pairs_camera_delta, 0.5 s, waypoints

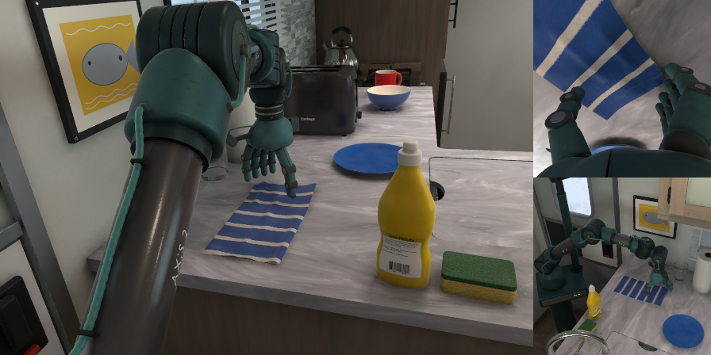R 18 4 914, 8 90 43, -52 -33 79, 112, tips 0 -65 145, 35 64 147, 12 66 147, -12 64 147, -35 64 147. Camera 1331, -8 -91 -41

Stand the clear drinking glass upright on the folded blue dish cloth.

position x=-10 y=-32 z=-1 rotation rx=+0.0 ry=+0.0 rz=+0.1 grip=-13 thumb thumb_x=+0 thumb_y=+11 thumb_z=+1 index index_x=+0 index_y=-4 index_z=+0 middle middle_x=+0 middle_y=-6 middle_z=+0 ring ring_x=+0 ring_y=-7 ring_z=+0 little little_x=+0 little_y=-5 little_z=+0
